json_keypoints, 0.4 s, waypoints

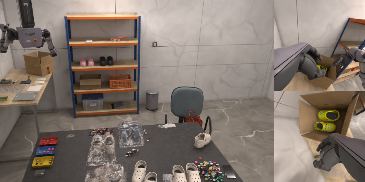R 434 -125 620, 4 98 -17, 31 -18 -93, 31, tips 15 23 124, 23 70 125, 5 70 125, -11 40 66, -27 38 59. L 423 114 815, -26 -68 -69, -93 38 -2, 32, tips 15 -24 124, 23 -70 126, 5 -70 125, -11 -40 66, -27 -38 59. Base. Camera -3644 455 1478, 79 -47 -39, -50 -86 1
{"right": {"points": [428.4, -243.2, 640.3, 425.7, -120.6, 643.5, 441.4, -129.6, 595.6], "thumb": [14.8, 23.4, 124.0], "index": [22.5, 69.6, 125.2], "middle": [5.0, 69.8, 125.5], "ring": [-11.3, 39.7, 65.9], "little": [-27.0, 37.6, 59.1]}, "left": {"points": [454.2, 195.3, 897.8, 398.7, 123.9, 814.8, 446.5, 104.4, 815.7], "thumb": [15.2, -23.5, 124.3], "index": [22.5, -70.2, 125.7], "middle": [5.0, -70.0, 125.1], "ring": [-11.3, -40.1, 65.8], "little": [-27.0, -37.6, 59.2]}, "base": [0.0, 0.0, 0.000]}

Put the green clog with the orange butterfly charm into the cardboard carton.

{"right": {"points": [428.7, -243.2, 639.3, 425.2, -120.6, 643.0, 440.8, -129.5, 594.9], "thumb": [14.9, 23.0, 124.0], "ring": [-11.4, 39.7, 65.9], "little": [-27.3, 37.7, 59.0]}, "left": {"points": [454.1, 195.3, 897.6, 398.6, 123.9, 814.6, 446.4, 104.4, 815.5], "thumb": [15.1, -23.6, 124.3], "index": [22.8, -70.1, 125.8], "middle": [5.0, -70.7, 124.9], "ring": [-11.4, -40.1, 65.9], "little": [-27.2, -37.7, 59.0]}, "base": [-0.1, -0.1, 0.000]}
